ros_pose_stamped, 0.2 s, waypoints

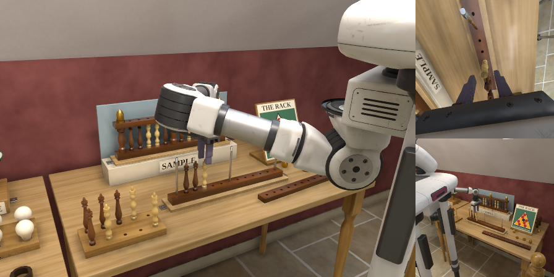R 725 -156 152, 1 0 -100, -92 39 -1, 40. Base. Camera 81 684 635, 56 -74 -36, -79 -61 3
pose: {position: {x: 0.7252, y: -0.1562, z: 0.1525}, orientation: {x: -0.552, y: 0.834, z: -0.002, w: 0.003}}
gripper: {position: 0.0401}
base: {forward: 0.0000, left: 0.0000, turn_left: 0.000}

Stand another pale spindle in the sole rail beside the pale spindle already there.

pose: {position: {x: 0.7242, y: -0.1357, z: 0.1845}, orientation: {x: -0.552, y: 0.834, z: -0.002, w: 0.003}}
